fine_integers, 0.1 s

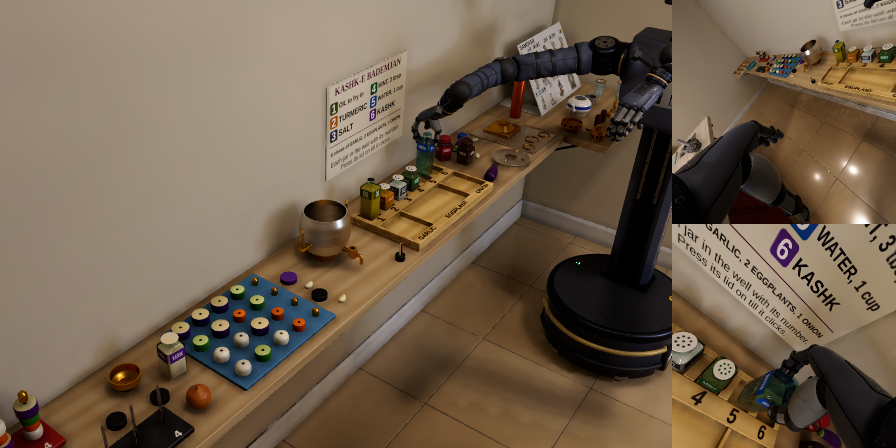R 574 -581 164, -9 0 -100, 0 -100 0, 44, tips 15 17 124, 24 76 125, 7 76 125, -10 43 56, -22 42 51. L 546 15 367, 0 0 -100, -93 37 0, 96, tips 15 12 123, 21 -106 124, 4 -106 125, -13 -107 122, -28 -104 102. Base. Camera 2465 479 1192, -68 -51 -53, -61 79 1
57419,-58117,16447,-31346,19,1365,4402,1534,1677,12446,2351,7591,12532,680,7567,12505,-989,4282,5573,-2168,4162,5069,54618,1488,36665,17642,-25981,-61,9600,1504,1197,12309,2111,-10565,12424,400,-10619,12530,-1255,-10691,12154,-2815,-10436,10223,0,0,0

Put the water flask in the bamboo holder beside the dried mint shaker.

57381,-58075,16606,-31358,31,1339,2950,1720,4873,11554,2236,5964,12143,606,5940,12003,-1002,4309,5554,-2101,4080,5122,54549,1524,36703,17677,-25965,-53,9600,1502,1197,12309,2111,-10565,12424,400,-10619,12530,-1256,-10691,12154,-2817,-10436,10223,21,0,-4
